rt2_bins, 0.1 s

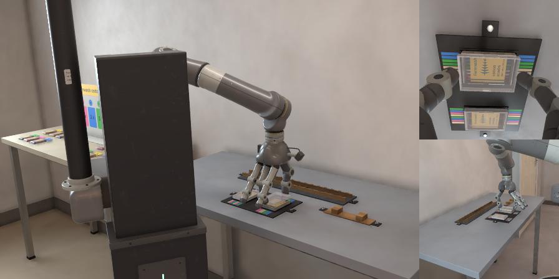R 149 -427 47, -1 1 -100, -48 88 2, 82, tips 0 -55 176, 30 118 163, 0 50 178, -30 119 162. Base. Camera -1118 135 580, 93 -26 -24, -28 -96 -5

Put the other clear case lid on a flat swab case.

0 128 127 123 128 128 128 143 128 128 128 128 128 128 128 128 128 128 128 128 128 128 128
